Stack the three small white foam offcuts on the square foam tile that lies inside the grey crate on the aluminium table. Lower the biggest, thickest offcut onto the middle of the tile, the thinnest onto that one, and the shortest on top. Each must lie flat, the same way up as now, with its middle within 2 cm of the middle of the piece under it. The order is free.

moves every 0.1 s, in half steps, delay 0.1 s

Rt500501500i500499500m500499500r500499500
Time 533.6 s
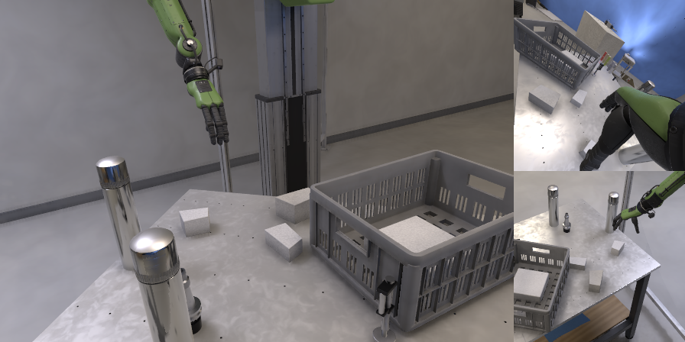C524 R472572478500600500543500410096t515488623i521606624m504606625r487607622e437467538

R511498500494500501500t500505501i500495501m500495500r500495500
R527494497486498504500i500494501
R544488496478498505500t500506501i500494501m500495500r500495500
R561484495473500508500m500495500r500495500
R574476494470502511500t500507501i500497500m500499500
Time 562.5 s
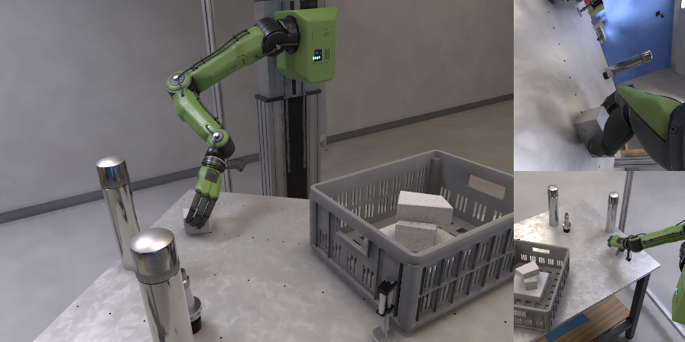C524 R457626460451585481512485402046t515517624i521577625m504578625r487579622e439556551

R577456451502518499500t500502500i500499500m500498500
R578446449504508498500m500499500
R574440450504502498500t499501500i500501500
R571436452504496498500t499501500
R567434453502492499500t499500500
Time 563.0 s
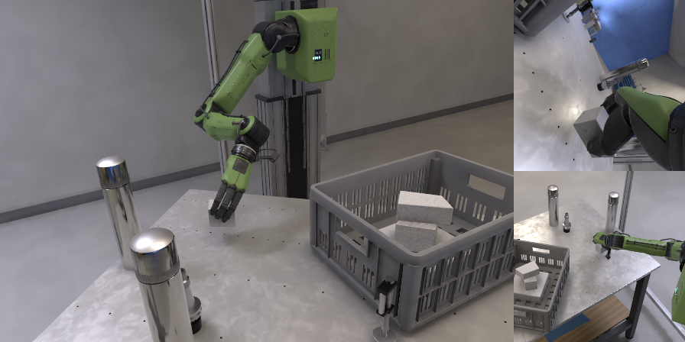C524 R478613447450586489501488401047t515516625i521578625m504578625r487578622e461580542

R565432454502488499500
R565430454502486499500
R564428457500484500500m501500500
R566428460500482500500
R568432461499480498500
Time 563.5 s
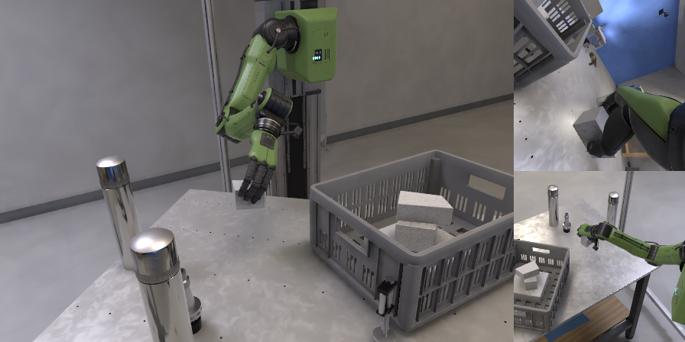C524 R497592434453587483516489402048t515515625i521578625m504578626r487578622e483582523

R573434462499480498500t500501500
R576438465497476499500t500502500i500499500m500498500
R582446468498474501500t500503500
R590460472500472500500t500505499i500498500
R597470473500472500500t500504499
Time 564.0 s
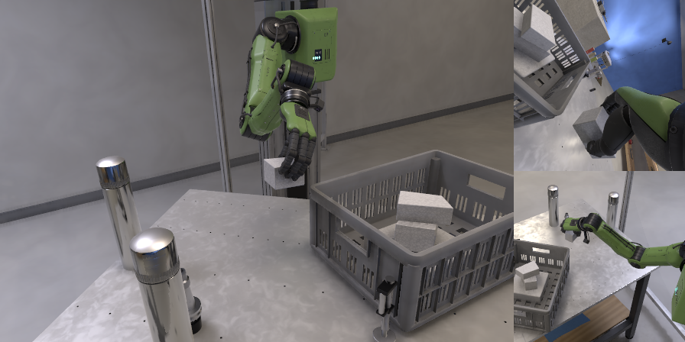C524 R517577425458587474535489407048t515515625i521578625m504578626r487578622e498579514

R601484476500470500500t500503499i500499500
R602494479500470500500t500502500
R604500483499472498500
R605504487499472498500t500502500i499500500
R606506488500474500500t500502500i500501500
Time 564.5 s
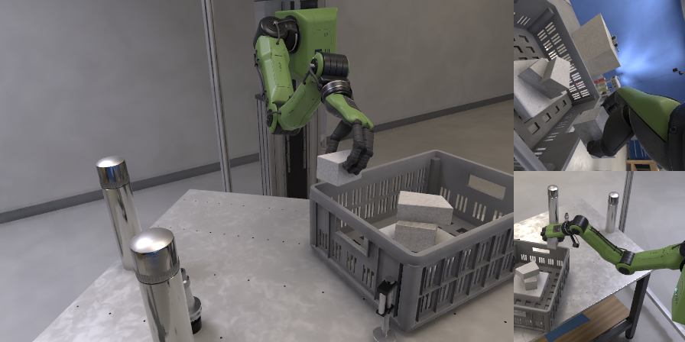C524 R545574418466587464559489420048t515515624i521577625m504577626r487578622e519575509

R606506488499474498500
R601506491499476498500t500501500
R596508495499478498500
R585508495497482499500i500499500
R573510497497484499500t499503500
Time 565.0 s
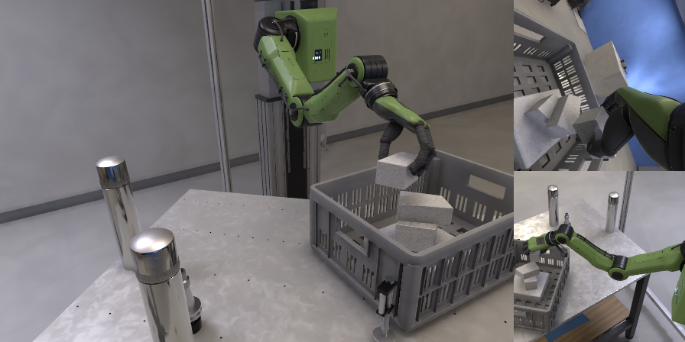C524 R572577415475587457575489435048t515515624i521578625m504577626r487578622e536569508

R554510498500488500500
R539512498500492500500
R519508498500496500500t500502500
R507504501
hold
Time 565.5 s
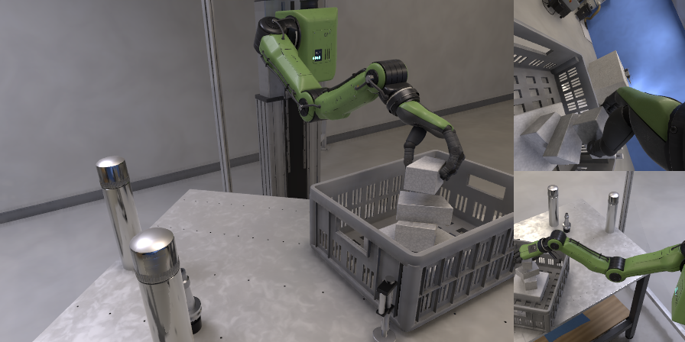C524 R583579414479587455580489441048t515515625i521578625m504577626r487578622e543566509

hold
R502512499
R502526499503500501500
R500530500
R500524500
